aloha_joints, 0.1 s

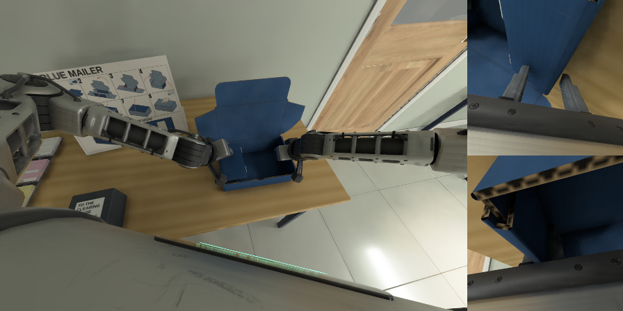R joints 78 32 -116 98 42 -46 72, 483 -102 29, 44 16 -88, -35 94 0, 9. L joints 73 45 -112 126 20 -64 130, 402 116 84, 57 -17 -81, -32 86 -40, 50. Torso joints 455. Base. Head 12 56. Camera 108 15 536, 55 12 -83, 21 -98 0
[1.269, 0.787, -1.951, 2.197, 0.354, -1.121, 2.265, 0.45, 1.354, 0.560, -2.033, 1.709, 0.734, -0.804, 1.250, 0.08, 0.455, 0.000, 0.000, 0.000, 0.208, 0.979]

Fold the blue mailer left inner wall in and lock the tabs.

[1.320, 0.622, -1.962, 2.104, 0.557, -1.300, 2.171, 0.45, 1.335, 0.550, -2.034, 1.691, 0.715, -0.799, 1.265, 0.08, 0.454, 0.000, 0.000, 0.000, 0.208, 0.978]
